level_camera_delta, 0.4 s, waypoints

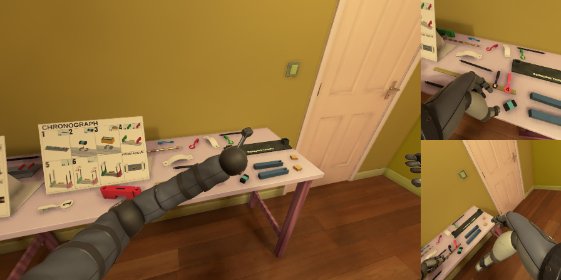R 426 224 271, -65 51 56, 69 8 72, 96, tips 15 -12 123, 21 106 124, 4 106 125, -13 107 122, -28 104 102. L 86 415 503, 49 78 38, 72 -13 -68, 21, tips 15 -21 125, 15 -72 125, 6 -43 74, -10 -40 66, -22 -39 60. Base. Head 13 30. Camera 505, 0 49 87, 100 0 0

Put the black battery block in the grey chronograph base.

R500500500500500500500 L542547519513488508499t500500499i500500500m500500501r499500500l500500500
